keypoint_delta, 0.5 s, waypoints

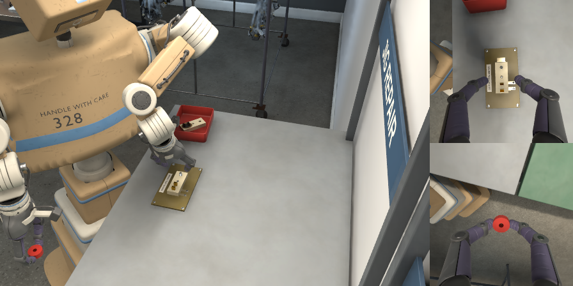R -392 767 555, -1 100 0, -6 0 -100, 23, tips 0 -20 146, 0 19 145. L -108 792 856, 11 91 41, 96 0 -26, 47, tips 0 32 146, 0 -32 147. Base. Camera 1699, 0 64 77, 100 0 0

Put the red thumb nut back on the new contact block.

R500500500499500484501500514t500520492i500473488 L500492499500500501500500501t500500500i500500500
